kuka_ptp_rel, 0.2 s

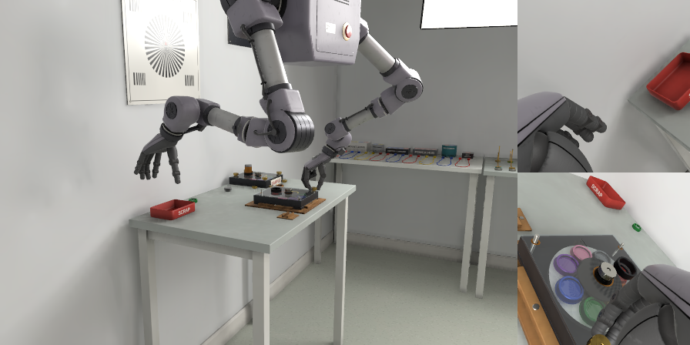R joints -45 42 110 62 -32 -47, 201 -377 59, -2 0 -100, 76 65 -1, 16, tips 16 31 124, 22 62 125, 5 62 125, -12 42 56, -28 39 51. L joints -30 4 133 2 -66 3, 310 280 190, 0 0 -100, -100 0 0, 96, tips 15 12 123, 26 -105 124, 5 -107 125, -16 -106 122, -40 -102 103. Torso joints 653. Base. Camera -664 1054 434, 61 -77 -19, -78 -63 0

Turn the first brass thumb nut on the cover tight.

R: PTP_REL {A1 -1.64, A2 -8.26, A3 0.10, A4 -24.96, A5 4.50, A6 28.80}
R: GRIP(1.7)
